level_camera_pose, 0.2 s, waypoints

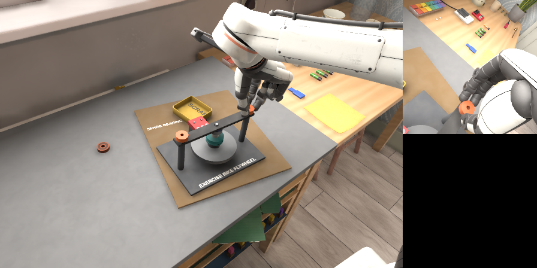R 159 499 616, -1 100 1, 66 0 75, 18, tips 14 46 176, 34 83 177, 9 87 178, -14 61 79, -31 60 72. Base. Camera 641, 5 70 71, 100 -7 0
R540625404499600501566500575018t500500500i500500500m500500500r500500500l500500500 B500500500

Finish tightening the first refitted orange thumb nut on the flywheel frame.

R540625404499600501566500575005t500499500i500501500m500501500l501500500
